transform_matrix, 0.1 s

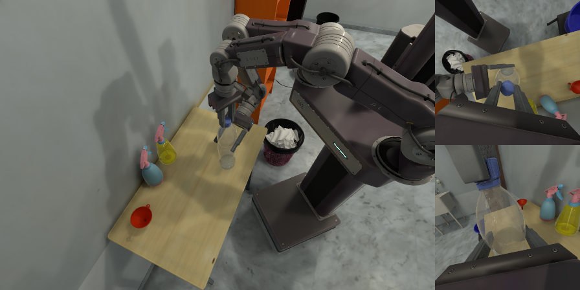R 411 -189 193, 76 50 -41, 55 -84 0, 73. L 397 -197 327, 0 0 -100, 96 29 0, 31. Camera 591 297 943, -17 -54 -82, -93 36 -5
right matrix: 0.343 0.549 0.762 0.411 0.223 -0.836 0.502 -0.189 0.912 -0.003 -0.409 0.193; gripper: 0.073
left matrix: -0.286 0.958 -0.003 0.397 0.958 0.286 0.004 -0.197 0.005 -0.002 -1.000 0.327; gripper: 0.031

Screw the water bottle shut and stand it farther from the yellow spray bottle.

right matrix: 0.336 0.549 0.765 0.410 0.223 -0.836 0.502 -0.189 0.915 0.001 -0.403 0.193; gripper: 0.070
left matrix: -0.133 0.991 -0.005 0.397 0.991 0.133 -0.003 -0.197 -0.002 -0.005 -1.000 0.327; gripper: 0.021
